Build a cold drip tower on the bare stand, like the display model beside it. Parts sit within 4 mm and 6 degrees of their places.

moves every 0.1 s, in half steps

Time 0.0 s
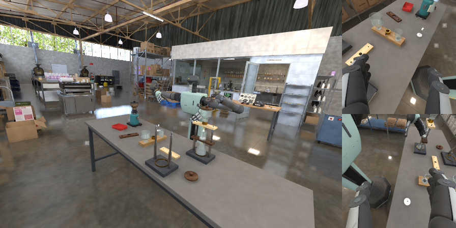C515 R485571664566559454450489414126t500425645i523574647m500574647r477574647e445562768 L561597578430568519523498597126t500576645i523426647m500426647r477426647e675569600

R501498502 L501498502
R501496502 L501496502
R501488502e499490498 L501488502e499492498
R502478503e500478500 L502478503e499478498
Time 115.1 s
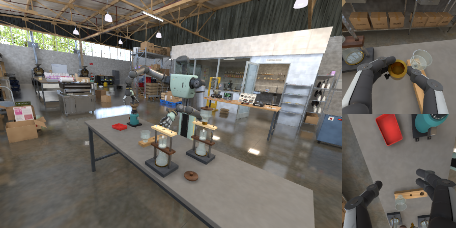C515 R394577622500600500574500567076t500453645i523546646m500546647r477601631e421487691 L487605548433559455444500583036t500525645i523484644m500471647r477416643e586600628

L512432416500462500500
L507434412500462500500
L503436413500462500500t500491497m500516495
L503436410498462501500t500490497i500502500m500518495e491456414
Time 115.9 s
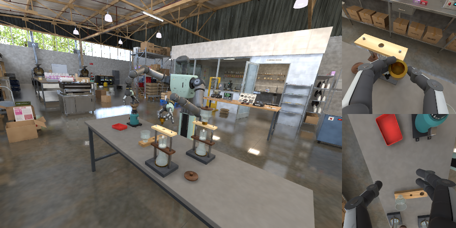C515 R394577622500600500574500567076t500453645i523546646m500546647r477601631e421487691 L490578508468560426408499539036t500525645i523485644m500471647r477416643e576583598

L502444416497462500500
L506454421500462500500t500491497i500499500m500514496
L508474431500462500500m500515496
L510490437500464500500t500491498
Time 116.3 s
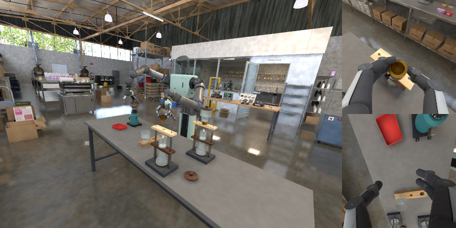C515 R394577622500600500574500567076t500453645i523546646m500546647r477601631e421486691 L491569489491559420401500511036t500525645i523485644m500471647r477416643e569565583

L509506447500468500500m500517496
L507514461498474501500
L506524477498482501500
L503526491
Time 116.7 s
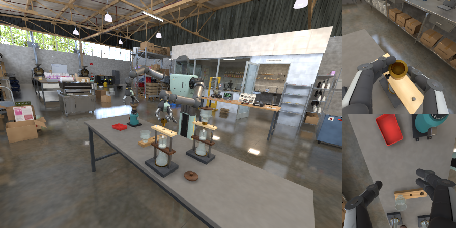C515 R394577622500600500574500567076t500453645i523546646m500546647r477601631e421486691 L494573479508559420400500491036t500526645i523484644m500472647r477416643e562557579

L501516502500498500500m500514496
L501504504
Lt500491497i500499500m500513496
Lt500492498
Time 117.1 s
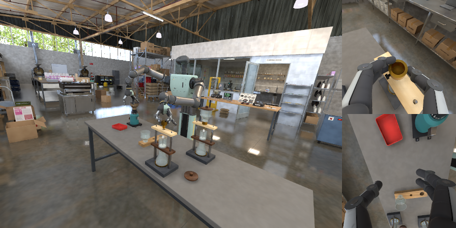C515 R394577622500600500574500567076t500453645i523546646m500546647r477601631e421486691 L494575479508559420401500490036t500525645i523484644m500471647r477416643e561557579

Lm500515496
Lt500491498m500516496
L501496504t500490497i500501500
L500494507
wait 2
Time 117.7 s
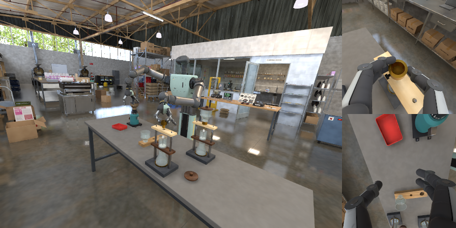C515 R394577622500600500574500567076t500453645i523546646m500546647r477601631e421486691 L493575479508559420401500490036t500525645i523484644m500471647r477416643e561557579

hold
L501500504500498500500
L499504506500494497500t500492498i500499500m500515496
L499506508500492497500
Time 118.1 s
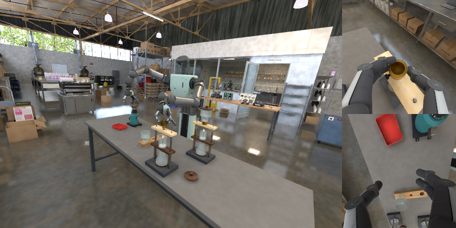C515 R394577622500600500574500567076t500453645i523546646m500546647r477601631e421486691 L493576480510560420401501488036t500525645i523484644m500471647r477416643e560556579

L500504507
L503508505500498500500
L502508503
L502508503t500491497m500516495
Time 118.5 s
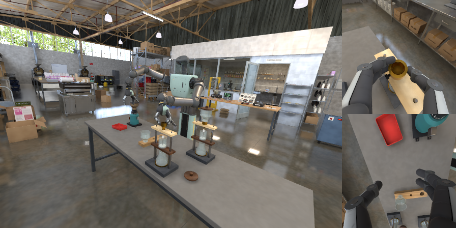C515 R394577622500600500574500567076t500453645i523546646m500546647r477601631e421486691 L493578480513560421401501485036t500525645i523484644m500471647r477416643e559556580

L502506503
L501508504
L501508504t500490497i500501500m500517496
L502508503t500489497i500502500
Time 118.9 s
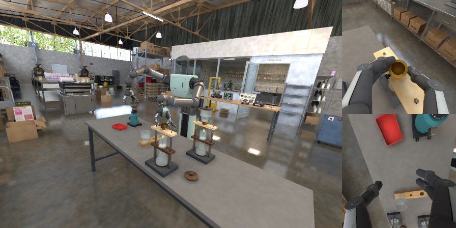C515 R394577622500600500574500567076t500453645i523546646m500546647r477601631e421486691 L493581480513560421401501485036t500526645i523484644m500472647r477416643e559557580

L502506503t500488496m500517495
L501506504t500488497
L501508504t500489497m500516495
L502508503t500490498i500499500m500515496
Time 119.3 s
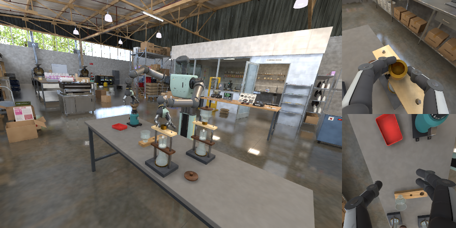C515 R394577622500600500574500567076t500453645i523546646m500546647r477601631e421486691 L493583480513560421401501485036t500525645i523485644m500472647r477416643e559558581

L502506503
Lt500491498m500514496
L501500504i500499500
Lt500492498
Lt500493498i500498501m500513497
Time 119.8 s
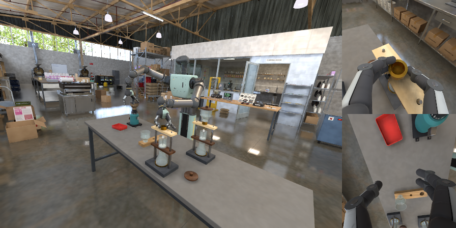C515 R394577622500600500574500567076t500453645i523546646m500546647r477601631e421486691 L493584480512559421401501485036t500525645i523484644m500471647r477416643e559558581

Lt500495499i500499500m500509498r500497498
L501498502t500498500i500501500m500503500r500499499
Lt500501500i500501500m500499500r500499500
Li500499500
Lt500501500m500499500
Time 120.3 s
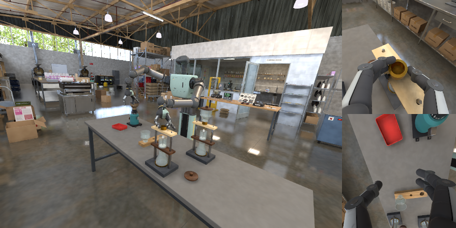C515 R394577622500600500574500567076t500453645i523546646m500546647r477601631e421487691 L493584480513560421401501485039t500527646i523484645m500470647r477417644e559558581

Lt500501500i500498500
Lt500504499i500494500m500497499r500496498
Lt500508499i500488501m500494499r500491494
Lt500510499i500485501m500491499r500491494
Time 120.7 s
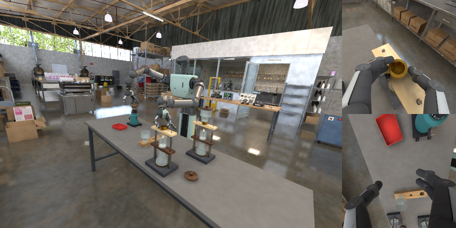C515 R394577622500600500574500567076t500453645i523546646m500546647r477601631e421486691 L493585480513560421401501485045t500530645i523478645m500467647r477412641e559558581

L504496502t500510500i500484502m500491500r500488491
Li500489501m500495500r500491493
Lm500498500r500495496
Lm500501500r500495496
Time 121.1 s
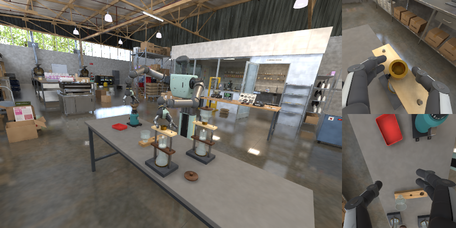C515 R394577622500600500574500567076t500453645i523546646m500546647r477601631e421486691 L493584480513560421401501485061t500539645i523463647m500460647r477402633e559558581

Lm500502500r500495496
Li500499500
L501494504
L501492509m500501500
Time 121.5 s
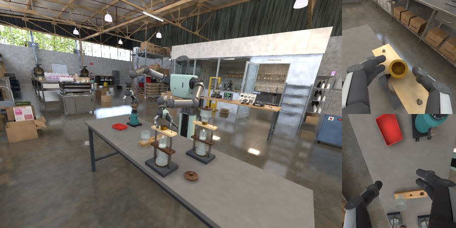C515 R394577622500600500574500567076t500453645i523546646m500546647r477601631e421486691 L493584480512560421401501485060t500539645i523462647m500461647r477398630e559558581

L499486520
L497478531
L502472545500502500500
L511474561500506500500
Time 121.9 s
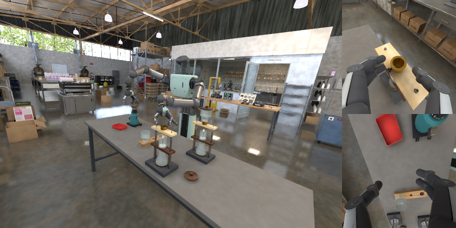C515 R394577622500600500574500567076t500453645i523546646m500546647r477601631e421486691 L493580486512560421401501486060t500539645i523462647m500461647r477398629e562560581

L528492571498516501500t500504500i500496500m500497500
L551514577498526501500t500508500i500492500m500493500
L562530581496532501500t500511500i500490500m500490500e620566543
L558538586496536501500t500512500i500488500m500489500e617564560
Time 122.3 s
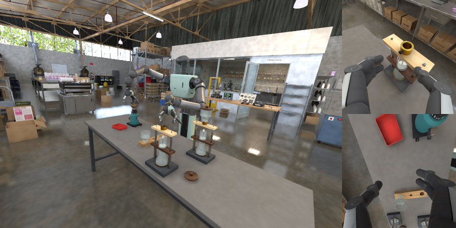C515 R394577622500600500574500567076t500453645i523546646m500546647r477601631e421487691 L501583503497558419400500503071t500545645i523456647m500456647r477398629e584571586

L534542591497538502500t500512500i500488500m500488500e595558566
L504544593497538502500t500513500i500488500m500488500e571546560
L476546592496534501500t500512500i500488500m500488500e547528543
L457546586496530501500t500513500i500489500m500489500e529510524
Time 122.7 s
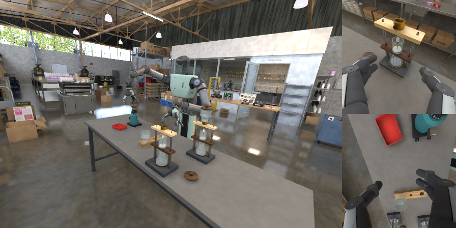C515 R394577622500600500574500567076t500453645i523546646m500546647r477601631e421487691 L503593522474556421405499531099t500559645i523442647m500442647r477398629e601580599

L448548583497530502500t500508500e517502510
L448546583498530501500t500506500e511502505
L446544584498530501500e503504505
L445544585497530502500e496506508
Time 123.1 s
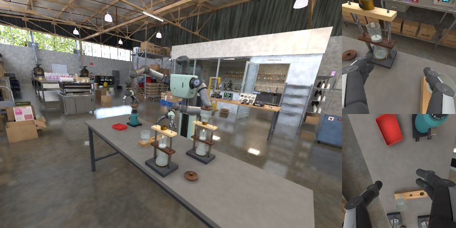C515 R394577622500600500574500567076t500453645i523546646m500546647r477601631e421487691 L491603540457554428414500551114t500567645i523435647m500435647r477398629e605580600

L445544585497530502500e492510510
L445546585498530501500e488514511
L446546584498530501500e485516513
L448546583497530502500e481518515
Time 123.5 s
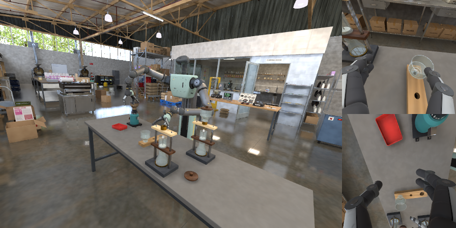C515 R394577622500600500574500567076t500453645i523546646m500546647r477601631e421487691 L478613558441552439428500569116t500568645i523435647m500435647r477398629e603583602

L448546573497526502500e476518514
L450546557498522501500e469518512
L457540530498514501500
L470532506500508500500
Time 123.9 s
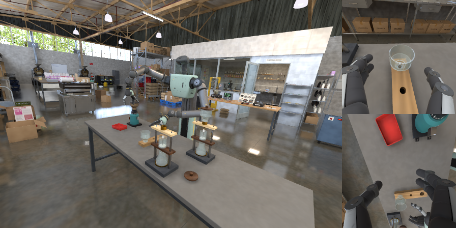C515 R394577622500600500574500567076t500453645i523546646m500546647r477601631e421487691 L467623570431551448440501580116t500568645i523435647m500435647r477398629e597587605

L483520497
hold
hold
L500498500t500499500m500499500
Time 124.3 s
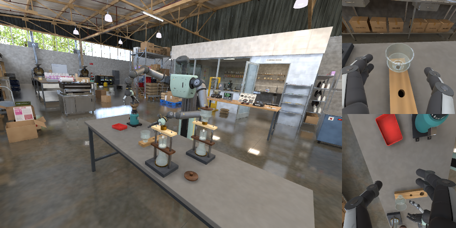C515 R394577622500600500574500567076t500453645i523546646m500546647r477601631e421487691 L464626570431551449441500581116t500568645i523435647m500435647r477398629e595587606

L488506494t500496500i500503500m500503500
L477514484500500503500t500495500i500504500m500504500
L467522477i500504500
L462526473t500497500i500503500m500503500
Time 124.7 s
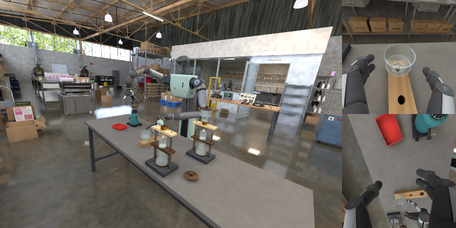C515 R394577622500600500574500567076t500453645i523546646m500546647r477601631e421487691 L460629566430550449441500581108t500564645i523438647m500438647r477398629e590588606

L466524475t500500501i500501500m500501500e455500495
L471518479t500492501i500507501m500506501r500503502
L474516484t500500499i500502500m500501500r500500499
L481514487t500497499i500505500m500504500r500499499
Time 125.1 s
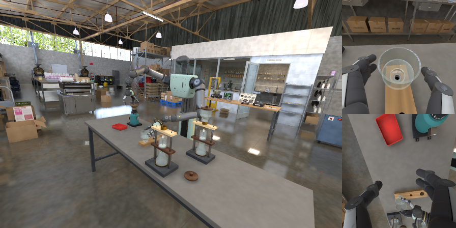C515 R394577622500600500574500567076t500453645i523546646m500546647r477601631e421487691 L453633562430550449441500581102t500561646i523442647m500441647r477399631e582589606

L490506492t500496499i500506499m500506499
Lt500492499i500509499m500509499
L501498502t500490500i500509500m500510500
Lt500491500i500504500m500504500
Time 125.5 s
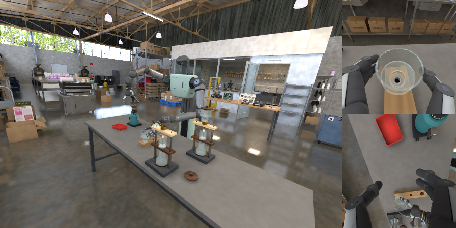C515 R394577622500600500574500567076t500453645i523546646m500546647r477601631e421487691 L451635560430550449441500581088t500554645i523451646m500449647r477397629e580589606

Lt500499500i500503500r500501501
Lt500491501i500510500m500511500r500505504
Lt500480500i500518499m500520499r500506505
Lt500475499i500520499m500522499r500506505
